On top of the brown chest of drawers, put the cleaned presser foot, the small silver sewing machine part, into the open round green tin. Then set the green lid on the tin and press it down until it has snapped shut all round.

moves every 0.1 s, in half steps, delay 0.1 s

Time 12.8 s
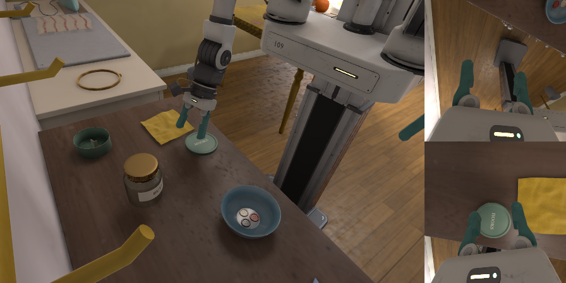C541 R496606379475591466419500559054e522484418 L590559320500600500433500575072e612459378

R525504503
hold
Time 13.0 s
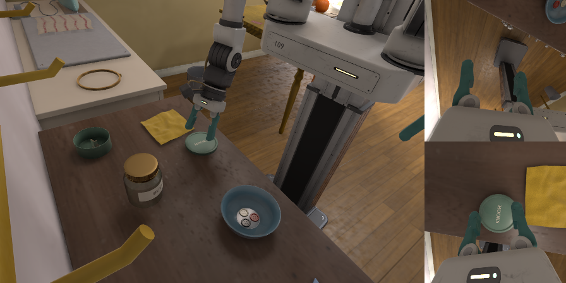C541 R501607380475591466419500559054e525484416 L590560320500600500433500575072e612459378

hold
hold
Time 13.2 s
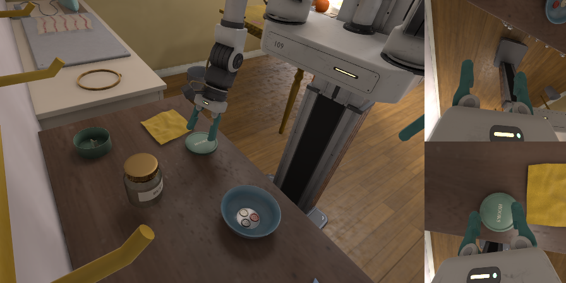C541 R501607380475591466419500559054e525484415 L590560320500600500433500575072e612459378

R494498499500514500500
R484500493500530500500
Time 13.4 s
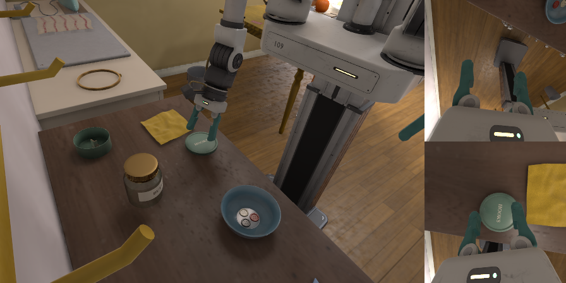C541 R501607380475591466420500560054e525484415 L590560320500600500433500575072e612459378

R472508484500536500500
R462518477500532500500
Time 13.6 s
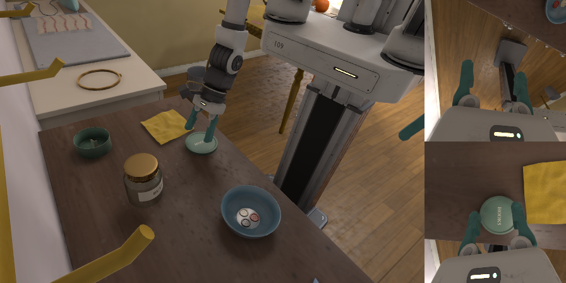C541 R499607378471591470428500569054e527485413 L590559320500600500433500575072e612459378

R464530477498520500500
R473536481
